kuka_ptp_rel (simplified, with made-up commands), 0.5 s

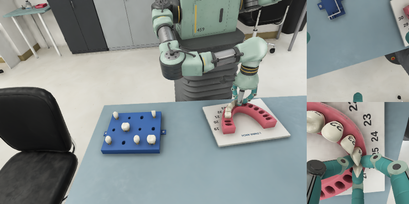R joints 78 7 -85 99 -141 118 91, 424 46 68, 0 -1 -100, -78 63 -1, 10, tips 0 -13 145, 11 6 145, -11 6 145. L joints 116 39 -107 69 -112 119 -103, 575 324 291, 0 0 -100, 0 -100 0, 142, tips 0 82 147, 71 -41 147, -71 -41 147. Torso joints 299. Base. Camera 987 -313 628, -76 -1 -65, 9 99 -13

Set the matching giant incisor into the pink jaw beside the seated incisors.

R: PTP_REL {A1 0.72, A2 0.14, A3 0.32, A4 0.47, A5 0.48, A6 0.51, A7 0.03}
R: GRIP(13.7)
R: SET_thumb({thumb_x 0.0, thumb_y -14.0, thumb_z 6.3})
R: SET_index({index_x 17.7, index_y 10.0, index_z 9.1})
R: SET_middle({middle_x -17.2, middle_y 10.6, middle_z 9.8})
L: PTP_REL {A1 0.10, A2 0.09, A3 0.04, A4 0.28, A5 -0.02, A6 0.03, A7 0.17}
